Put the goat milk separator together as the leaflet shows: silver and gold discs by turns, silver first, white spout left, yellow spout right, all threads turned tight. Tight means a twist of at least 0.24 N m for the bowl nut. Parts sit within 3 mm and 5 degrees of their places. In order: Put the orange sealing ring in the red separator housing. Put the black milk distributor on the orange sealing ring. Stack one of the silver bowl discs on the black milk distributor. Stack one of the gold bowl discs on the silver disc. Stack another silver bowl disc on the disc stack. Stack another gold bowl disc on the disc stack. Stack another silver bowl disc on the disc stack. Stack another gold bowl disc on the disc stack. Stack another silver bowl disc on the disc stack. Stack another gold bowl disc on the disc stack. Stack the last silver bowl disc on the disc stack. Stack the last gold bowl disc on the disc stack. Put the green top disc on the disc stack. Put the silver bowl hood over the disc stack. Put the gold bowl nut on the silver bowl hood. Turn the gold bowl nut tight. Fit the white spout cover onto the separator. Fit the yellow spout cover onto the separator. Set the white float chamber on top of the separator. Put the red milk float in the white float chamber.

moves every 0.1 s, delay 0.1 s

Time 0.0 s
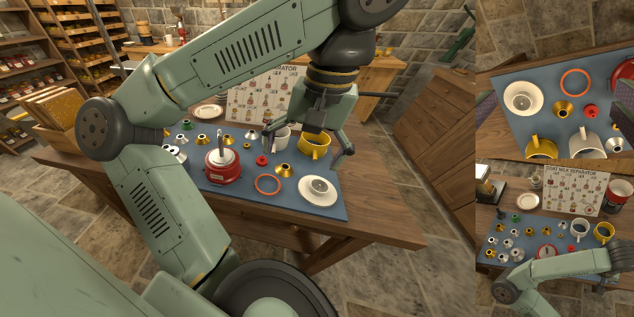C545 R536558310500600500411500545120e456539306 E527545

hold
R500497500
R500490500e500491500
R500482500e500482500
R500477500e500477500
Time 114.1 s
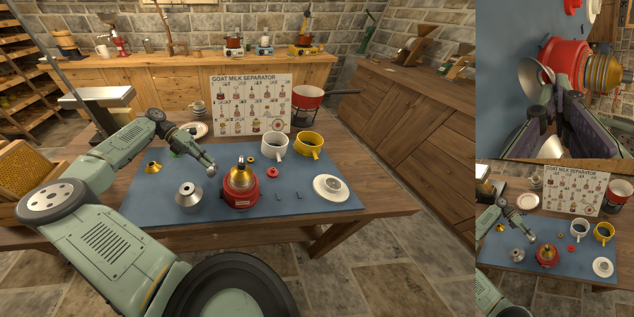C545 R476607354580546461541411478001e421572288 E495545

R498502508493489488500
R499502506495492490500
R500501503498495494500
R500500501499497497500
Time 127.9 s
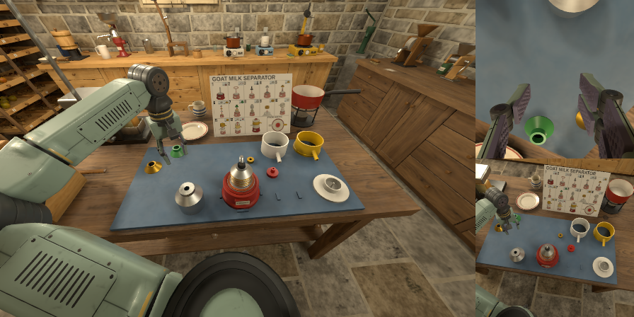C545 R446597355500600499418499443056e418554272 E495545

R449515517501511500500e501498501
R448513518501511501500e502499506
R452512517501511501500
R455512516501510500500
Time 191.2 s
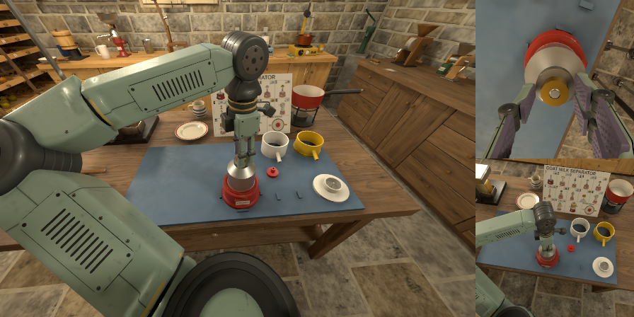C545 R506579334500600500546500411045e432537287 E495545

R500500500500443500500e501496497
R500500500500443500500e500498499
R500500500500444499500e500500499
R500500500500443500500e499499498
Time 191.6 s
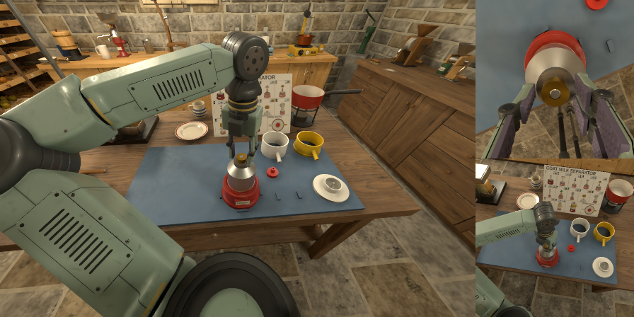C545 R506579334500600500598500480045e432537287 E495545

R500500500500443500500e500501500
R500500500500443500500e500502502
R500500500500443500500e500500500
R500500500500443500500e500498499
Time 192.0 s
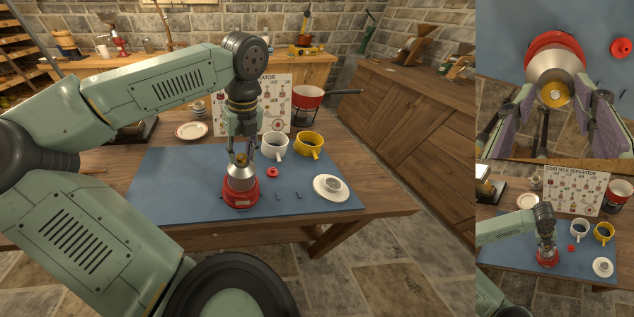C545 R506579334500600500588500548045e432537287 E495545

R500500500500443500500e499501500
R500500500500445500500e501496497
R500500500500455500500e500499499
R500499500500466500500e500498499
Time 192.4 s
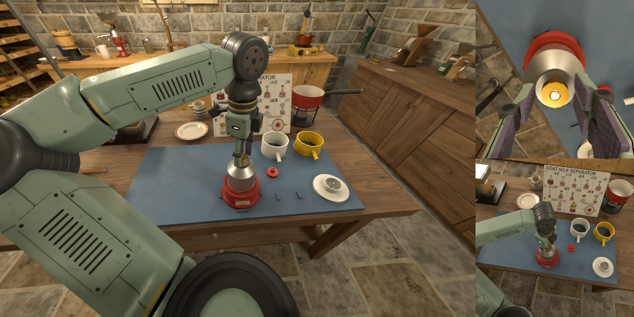C545 R507579334500600500527500596045e432536286 E495545

R500500500500482500500
hold
hold
R500500500500500500460
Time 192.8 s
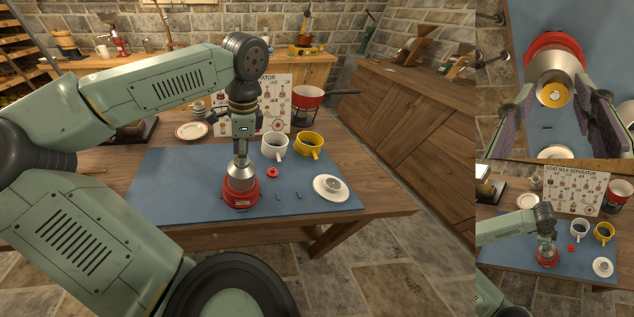C545 R506579334500600500496500600045e432535286 E495545

R500500500500500500460
R500500500500500500460
R500500500500500500460
hold
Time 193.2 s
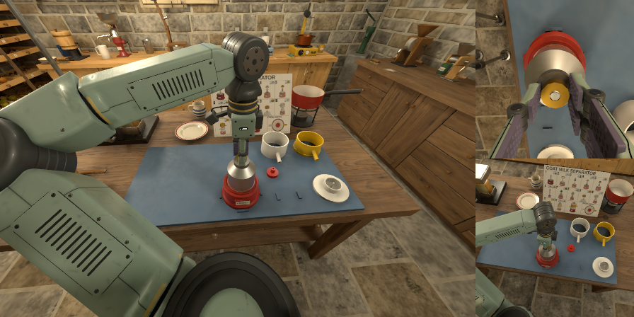C545 R506579334500600500496500600030e432535286 E495545

hold
hold
hold
R501500500500502499500
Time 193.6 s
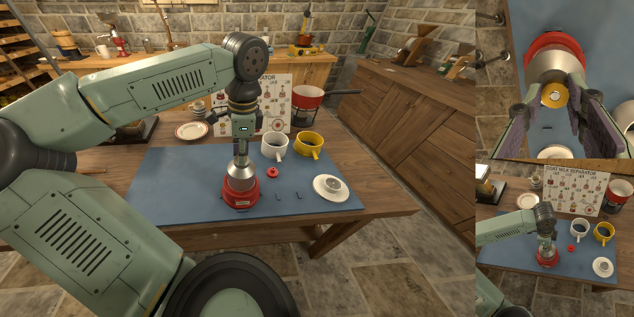C545 R506579334500600500496500600029e432535286 E495545

R501500500500511500500
R501500500500524500500
R500499500500538500500
R501499500500550500500e497531522
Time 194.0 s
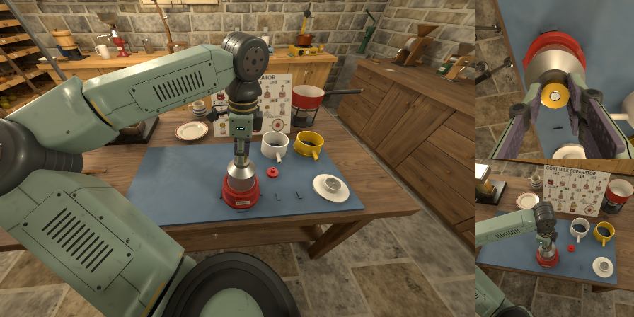C545 R506579334500600500518500598029e432537287 E495545

R501499500500555500500e498525517
R501499500500556499500e499512508
R501499499500556500500e499502501
R500499499500557500500e500498498
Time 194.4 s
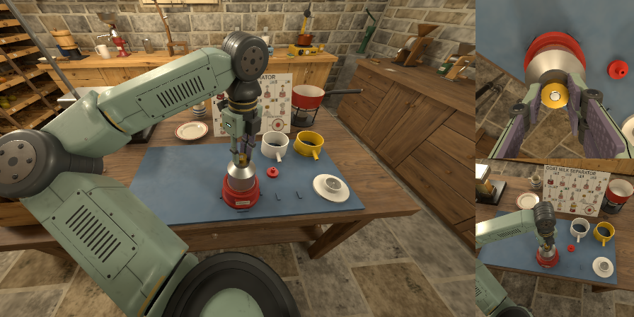C545 R506579334500600500581500559029e431546293 E495545

R500499499500557500500e500497497
R500499499500556500500e500499499
R500499499499556500500e500500501
R500499499499557500500e500501501
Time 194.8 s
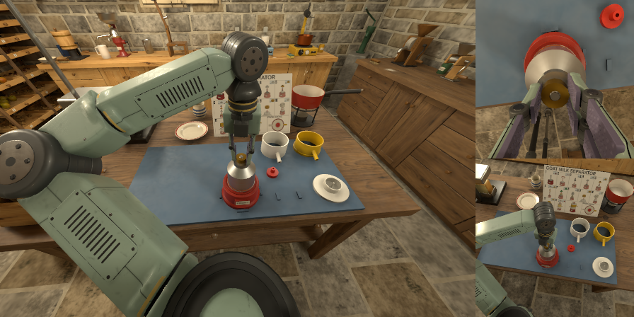C545 R507579334500600501598500482029e431546293 E495545

R499499499500556500500e500502501
R499499499500556500500e501501501
R499499499500556501500e500497498
R499499499500556501500e500496497
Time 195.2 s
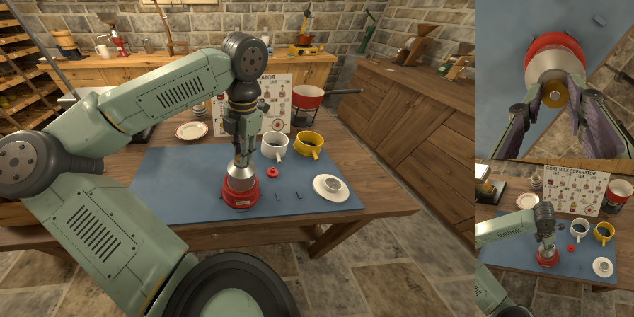C545 R507579334501600500556500417029e431546293 E495545

R499499499500557501500e500498499
R498499499500556501500e500499500
R498499499500557501500e500500500
R498499500501557501500e500501501
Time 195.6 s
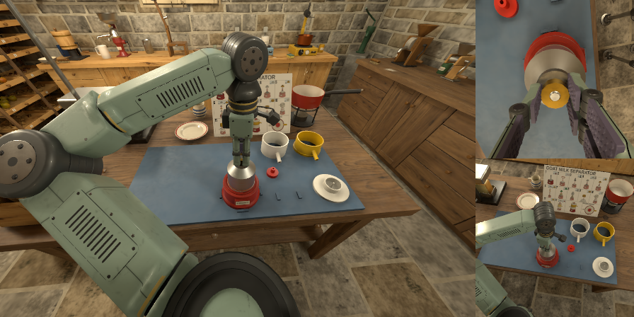C545 R507579334501600500479500402029e431546293 E495545

R498499500501556501500e500500500
R498499500501554501500e500495497
R498498500501545501500e500499499
R498498501501533500500e500499499
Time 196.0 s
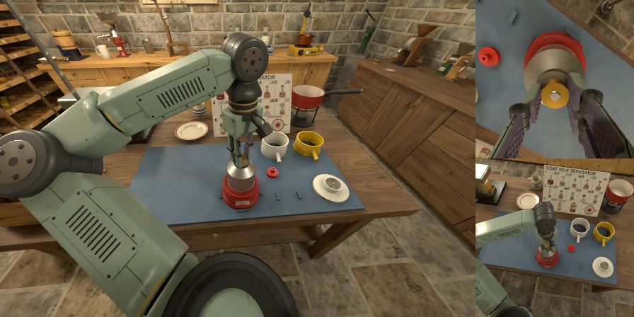C545 R507579334500600500416500445029e431546293 E495545

R498498501500518500500
hold
hold
hold
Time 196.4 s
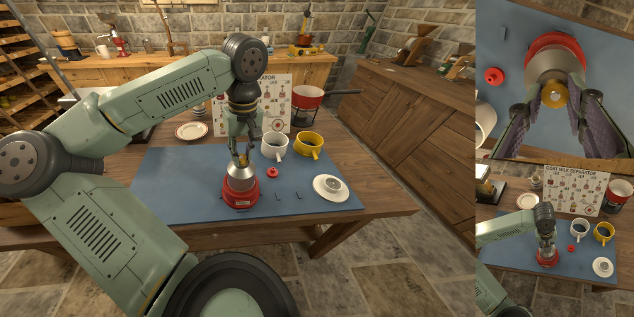C545 R507580334501600500406500465029e431546293 E495545

R499498501501503500500
R499498501501508500500e500501500
R499498501501513500500e500496497
R499498501501517501500e500492495
R499498501501519501500
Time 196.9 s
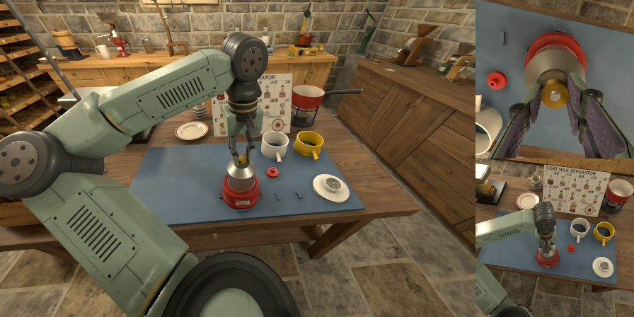C545 R507579334501600500403501475029e431546293 E495545

R499498502501519501500e500504503
R499498502500516500500e500502501
R499498502500512500500e500497498
R499498502501507500500
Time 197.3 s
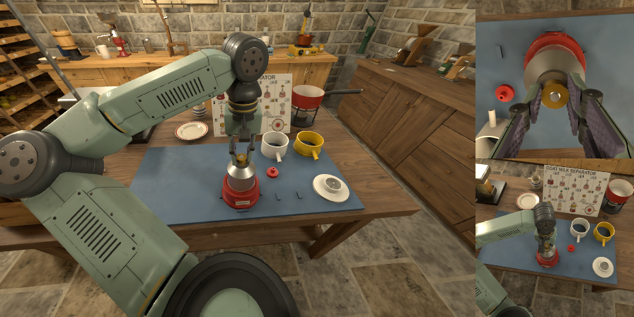C545 R507579333500600500400500499029e431546293 E495545

hold
hold
R500498502501506500500
R500498502501510500500
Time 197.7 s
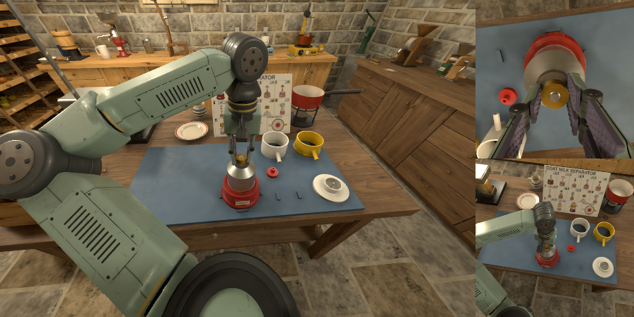C545 R507579333500600499400500504029e431546293 E495545

R500498502501515500500e500498499
R500498502501519500500e500493495
R500499501501522500500
R500499501500521500500
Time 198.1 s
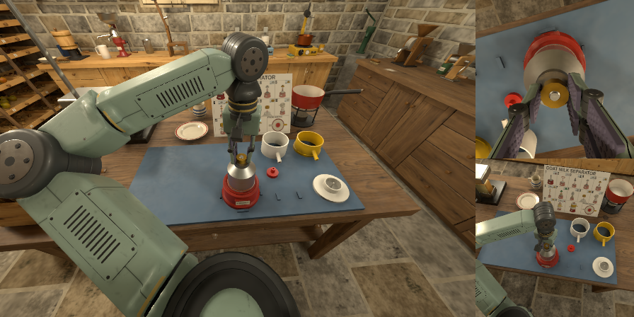C545 R507579334500600500402500521030e431545292 E495545

R499499500500517500500
R499499500500513500500
hold
hold
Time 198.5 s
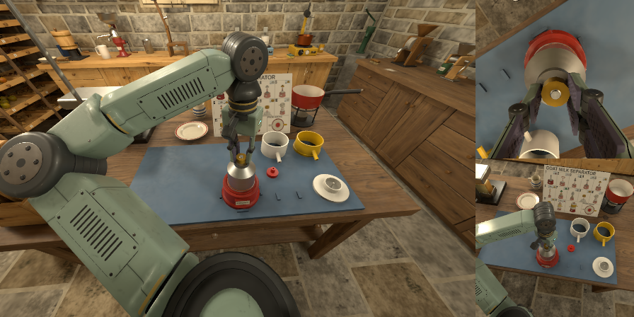C545 R507579334501600500410500544029e431548295 E495545

hold
R499499500500501500517
hold
hold
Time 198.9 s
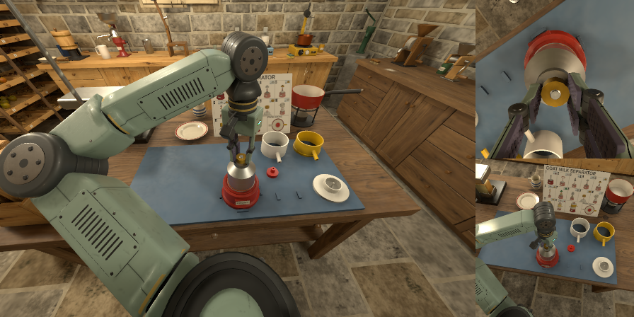C545 R507579334501600500411500546032e431548295 E495545

hold
hold
hold
R500496500
R500490500e502492498
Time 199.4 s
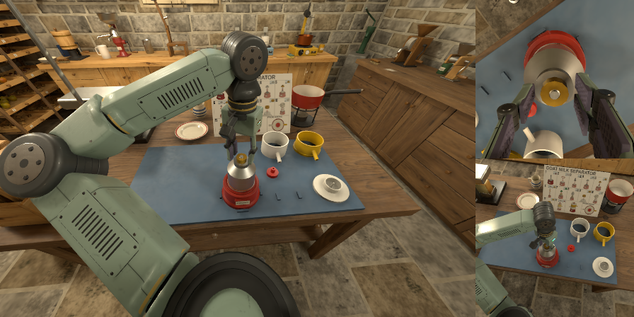C545 R507579334500600500411500546046e431549295 E495545

R503486504500497500540
R509486511500491501540
R516491518500486501540
R521500523500483500540
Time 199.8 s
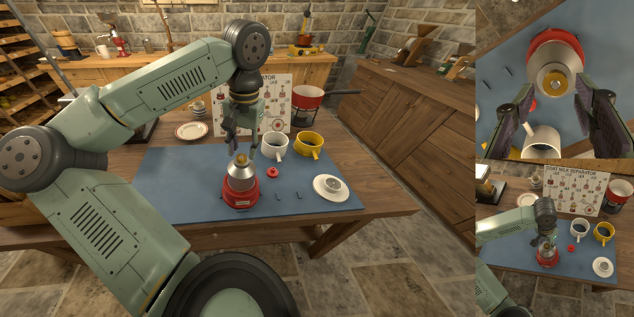C545 R508574336500600500409500541050e433544296 E495545

R523507525501481500540
R522510526501481500540
R523510526501480500540
R523510526500480499538
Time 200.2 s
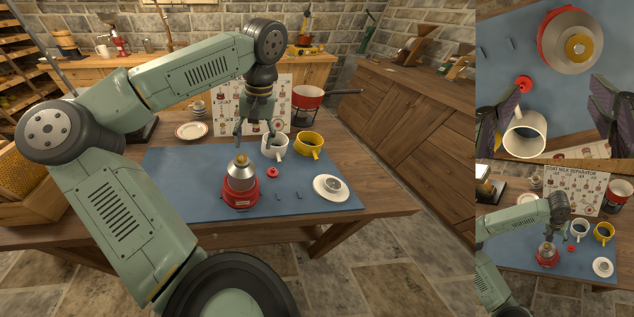C545 R517576346499600500401499517082e442539302 E495545

R522509526501481499500e521504522
R522510526501481500500e521508524
R522512525501480500500
R522511525501480500500
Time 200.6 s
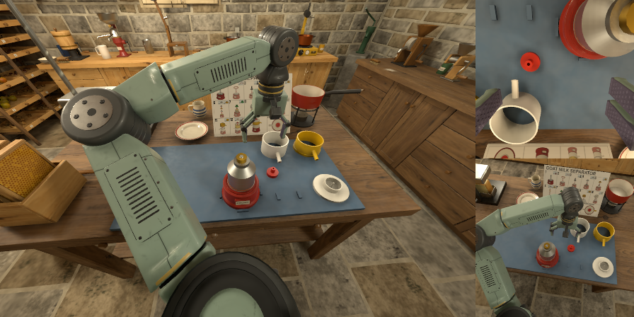C545 R526580356500600500401500489117e451539311 E495545

R522512525501481500500
R522513525501481499500
R521514524501481499500e522508517
R521515524501480500500e522517520
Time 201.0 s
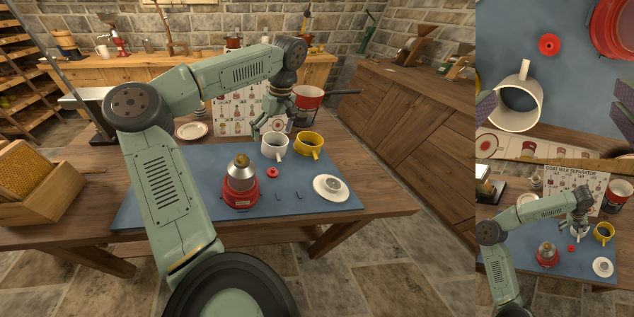C545 R536586368500600500409500459120e463540320 E495545

R521516523501481500500
R521517523500481500500
R520517523501481500500
R520518523501481499500
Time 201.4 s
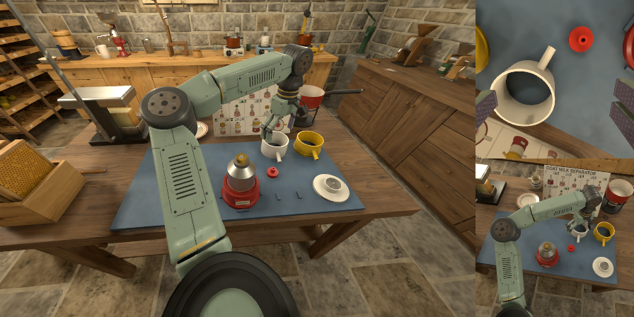C545 R544591376499600499422499438120e471544326 E495545

R520518523501481499500
R519517521501482500500
R515513517501486500500
R511509512501490500500
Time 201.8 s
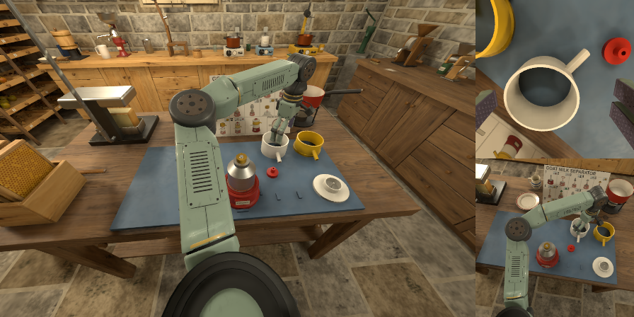C545 R552598385499600500441499419120e481547330 E495545

R505505507501494500500
hold
hold
hold
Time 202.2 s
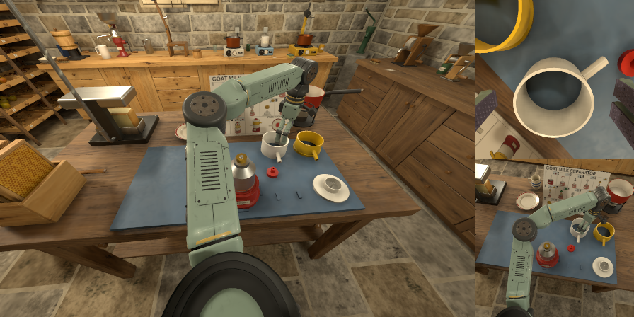C545 R555601389499600500449500414120e485549332 E495545

hold
R500507500500500499500
R500515501
R497524503499500499500
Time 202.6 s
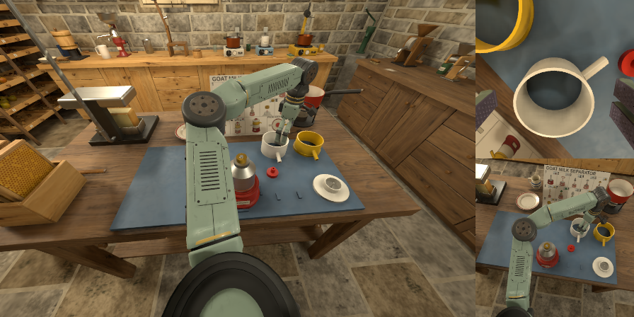C545 R555601389500600501449500414120e485549332 E495545

R495526504
R491522505
R490515506
R489511507500499500500
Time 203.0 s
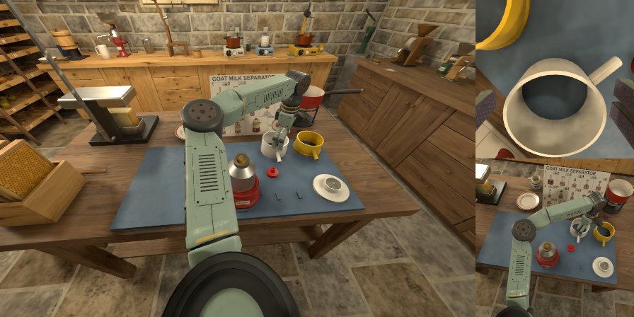C545 R553611390500600500449500414120e483554333 E495545

R489510507
R489509507
R491508506
R495505503
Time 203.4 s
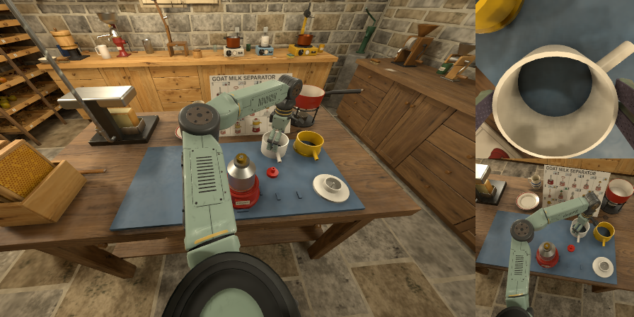C545 R548615393500600500450500413120e481556333 E495545

hold
hold
R500500500500500500460
R500500500500500500460
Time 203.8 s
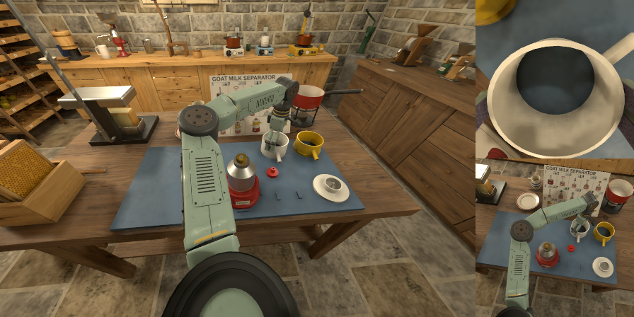C545 R547617394500600500450500413120e480557333 E495545

R500500500500500500460
R500500500500500500460
R500500500500500500490
R500500500500500500490
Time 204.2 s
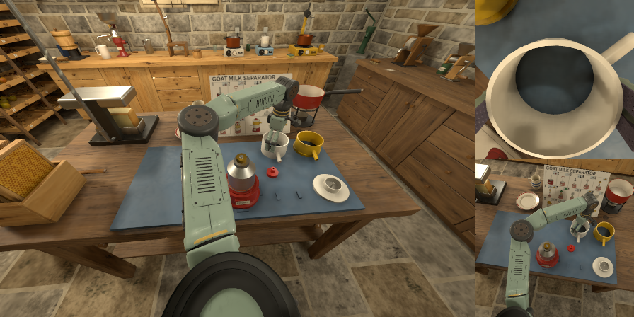C545 R547617394500600499450500413115e480557333 E495545

R500500500500500500490
hold
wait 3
R500494500
R500487500500501500500
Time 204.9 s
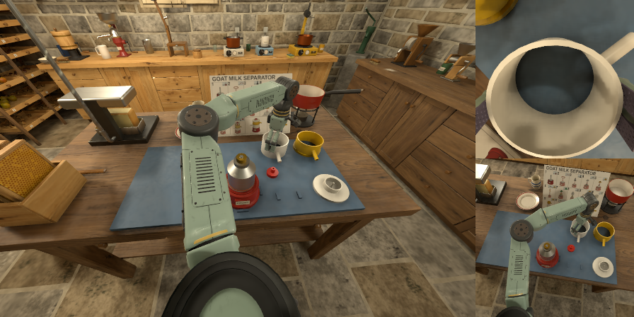C545 R547617394500600499450500413115e480557333 E495545

R499476499500503500500
R497469496500507500500
R492465488500512500500
R487467481500516500500
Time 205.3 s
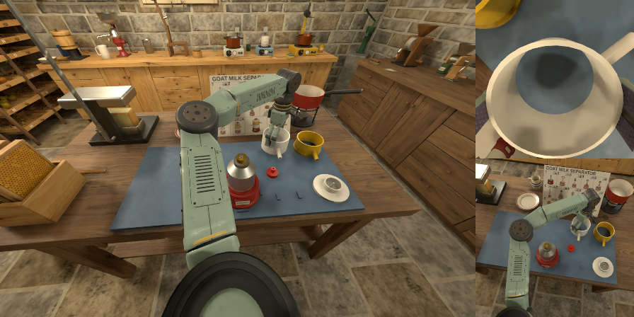C545 R546608393500600500446500416115e480553332 E495545

R484469477500518500500
R483470476500519500500
R483470475499519500500
R483470475499519500500
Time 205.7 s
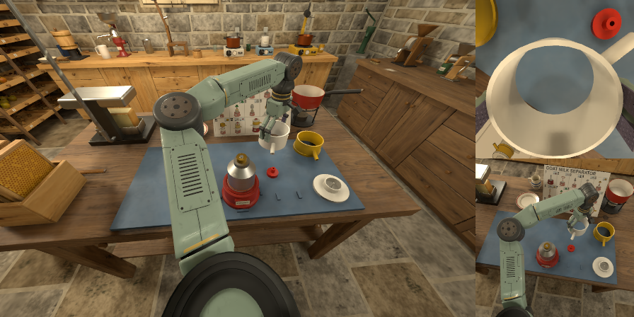C545 R541595385501600501427501432115e471547327 E495545

R483470475499519500500
R484471475499519500500
R484471476499519501500
R483470476500519501500
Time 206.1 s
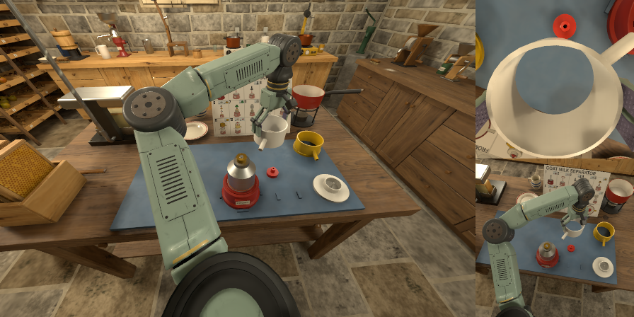C545 R534583374501600500411501454115e463542321 E495545

R483470475500519500500
R483470475499519500500
R483470475499519500500
R484471476499519500500
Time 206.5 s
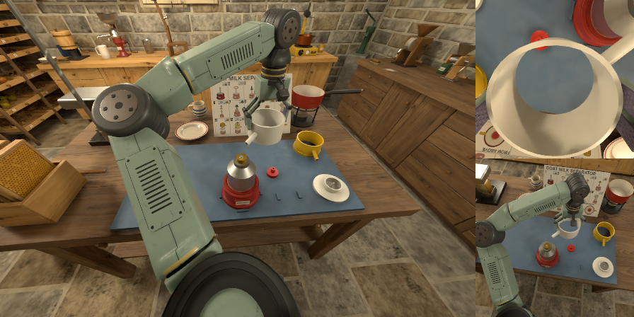C545 R527571364501600500402501479115e456538315 E495545

R484473476499519500500
R483474475499519500500
R482480474500519500500
R482488473500519500500e483502487
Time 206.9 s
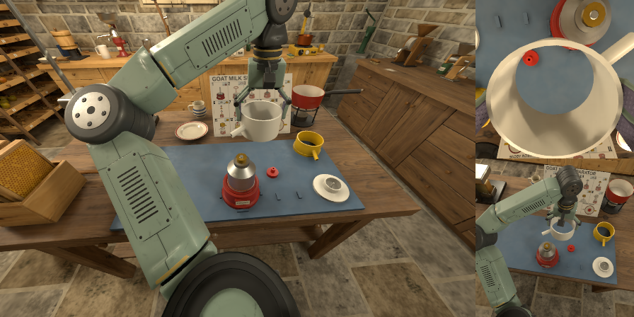C545 R520560354501600500400501506115e451537310 E495545

R481497472499519501500e480505485
R482504472499518501500e479508484
R482511473499518500500e478509481
R483514475499516500500e477504476
